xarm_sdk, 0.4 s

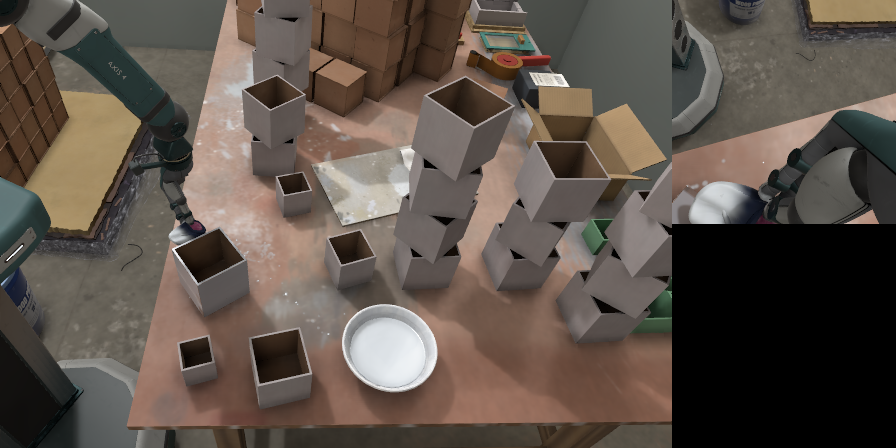R 241 400 888, 52 -30 -80, -69 41 -60, 0, tips 12 37 124, 23 45 124, 5 49 126. Base. Camera 780 -154 1709, -23 63 -74, 91 42 8
arm.set_servo_cartesian([240.6, 400.0, 888.2, -143.1, 0.3, -120.5])
arm.set_gripper_position(0)
arm.move_thumb(11.9, 36.6, 124.0)
arm.move_index(23.3, 45.4, 124.1)
arm.move_middle(4.6, 49.2, 126.4)
base.move(0.0, 0.0, 0.0)

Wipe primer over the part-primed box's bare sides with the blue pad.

arm.set_servo_cartesian([243.2, 418.1, 943.5, -143.1, 0.1, -105.1])
arm.move_thumb(16.6, 53.1, 118.4)
arm.move_index(19.7, 37.5, 120.8)
arm.move_middle(4.3, 41.9, 122.3)
